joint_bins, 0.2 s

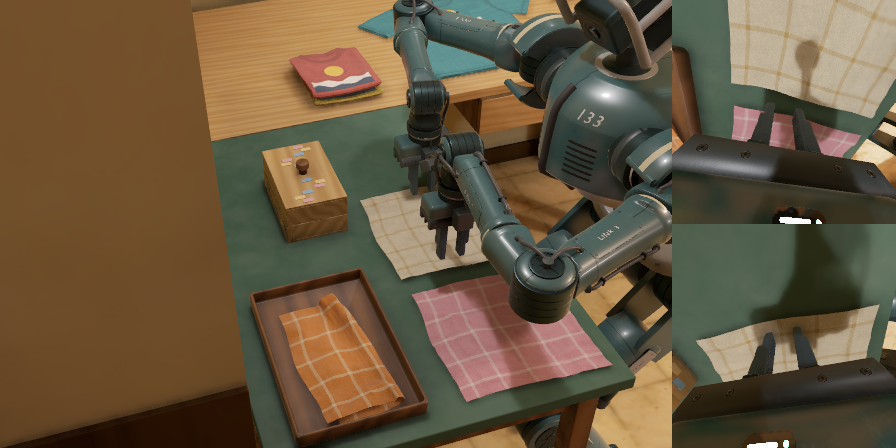R joints 87 60 -92 137 -94 88 -13, 306 -199 23, 0 0 -100, -100 0 0, 27. L joints 86 24 -84 119 88 -97 5, 345 40 61, 3 1 -100, -100 -1 -3, 26. Torso joints 259. Base. Camera 835 1088 1062, -20 -75 -63, -96 28 -3

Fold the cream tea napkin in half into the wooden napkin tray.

128 128 128 128 128 128 128 61 122 116 124 130 125 131 142 61 128 128 128 128
